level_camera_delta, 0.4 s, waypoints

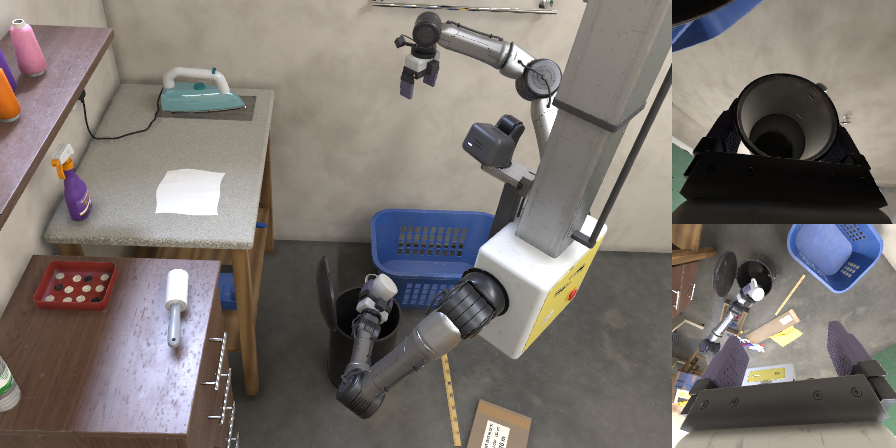R 276 882 1525, 0 100 0, 70 0 71, 94. L 212 1524 1298, 28 4 96, -77 -59 25, 81. Base. Camera 1996, 3 68 73, 100 -5 0

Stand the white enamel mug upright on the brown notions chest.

R500500499 L493391384502512525490 B500500500
